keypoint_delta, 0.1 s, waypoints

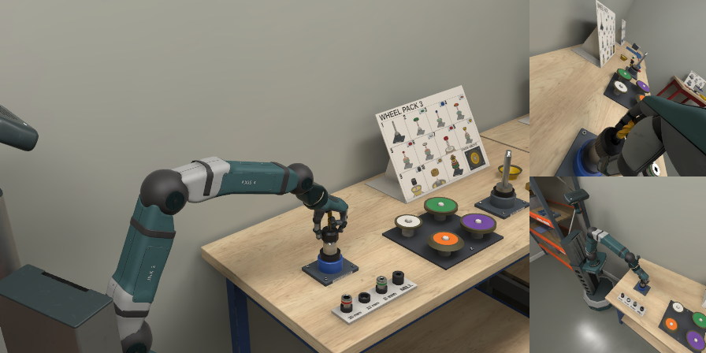R 128 899 1496, -6 99 13, 90 0 43, 33, tips 15 13 124, 15 78 126, 6 44 71. Base. Camera 1025, -2 44 90, 100 5 0

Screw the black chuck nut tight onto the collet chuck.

R502500500501500504494500499t501503500i501497500m500499503 B500500500
